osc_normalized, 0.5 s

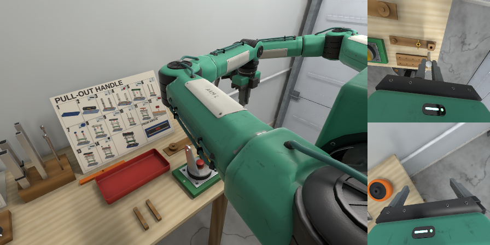R 737 -404 129, 33 -15 -93, -39 -92 1, 110. L 515 -246 181, -4 -3 -100, -8 -100 4, 16. Base. Camera 103 403 598, 64 -51 -58, -64 -77 -2

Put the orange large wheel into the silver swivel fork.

[0.284, 0.657, -0.129, 0.000, 0.000, 0.000, -1.00, -0.039, 0.456, 0.013, -0.281, 0.345, 0.329, 1.00, 0.000, 0.000, 0.000]
